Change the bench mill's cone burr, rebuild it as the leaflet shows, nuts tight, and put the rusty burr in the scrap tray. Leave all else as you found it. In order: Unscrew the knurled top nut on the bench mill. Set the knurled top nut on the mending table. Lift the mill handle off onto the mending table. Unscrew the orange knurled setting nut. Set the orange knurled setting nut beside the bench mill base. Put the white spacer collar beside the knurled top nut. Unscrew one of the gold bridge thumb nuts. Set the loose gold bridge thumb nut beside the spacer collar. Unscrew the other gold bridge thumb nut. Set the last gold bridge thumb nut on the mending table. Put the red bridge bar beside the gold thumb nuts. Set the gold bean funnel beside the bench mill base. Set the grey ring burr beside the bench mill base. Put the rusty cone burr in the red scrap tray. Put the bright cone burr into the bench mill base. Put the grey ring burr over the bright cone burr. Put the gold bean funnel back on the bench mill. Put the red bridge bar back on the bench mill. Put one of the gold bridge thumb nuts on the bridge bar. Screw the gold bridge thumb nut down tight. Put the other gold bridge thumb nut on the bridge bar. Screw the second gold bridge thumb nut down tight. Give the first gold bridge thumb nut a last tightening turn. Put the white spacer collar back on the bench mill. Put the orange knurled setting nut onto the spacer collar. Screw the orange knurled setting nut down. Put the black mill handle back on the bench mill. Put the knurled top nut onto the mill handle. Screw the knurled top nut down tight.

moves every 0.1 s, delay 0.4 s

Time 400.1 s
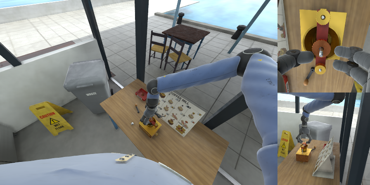C551 R522693338500600500429500430038t500469658i515529660m485530660e620564342

R511499523500497500500e515490492
R507499528500480500500
R495499519500461500500
R489498510501452500500
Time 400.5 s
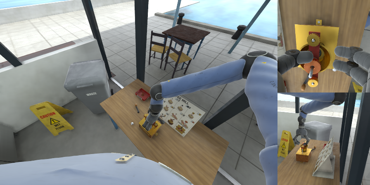C551 R524693328500600500429500430039t500468659i515530660m485530660e621566341

R492499503501450500500e489487506
R497499500501450500500
R498498499501450500500
R499498499500455500500
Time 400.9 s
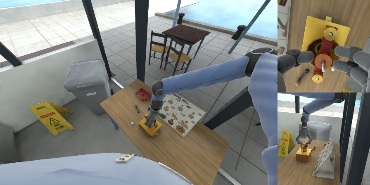C551 R526693337500600500451500413038t500469659i515530660m485530660e623562340

R499500499500472500500
R499499500
hold
hold
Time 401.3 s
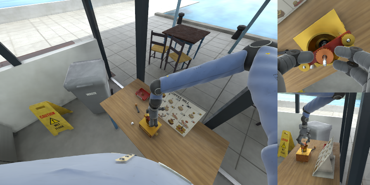C551 R525692338500600500521500402038t500469659i515530660m485530660e619556343

Rt500505500i500495500m500495500
R499499499500501500500
R499499499500502500500i500495500m500495500
Rt500503500i500495500m500495500
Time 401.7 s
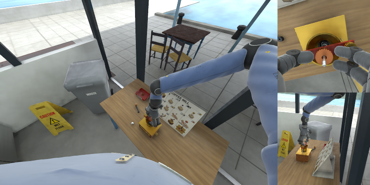C551 R525692338500600500545500410038t500469659i515530660m485530660e618555343

R498499499500502500500t500498500i500495500m500495500
Ri500495500
R499499499500501499500i500495500m500501500
R499499500500503499500t500503499i500499499m500499499
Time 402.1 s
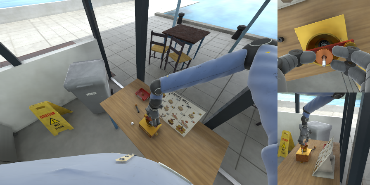C551 R525692338500600500543500410028t500474659i515524660m485524660e619555343

R499499500500514500500t500507497i500497497m500496498e503502498
R499499500500526500500t500510496i500494496m500493497
R499499500500532500500
R499499500500533500500i500493497m500492497
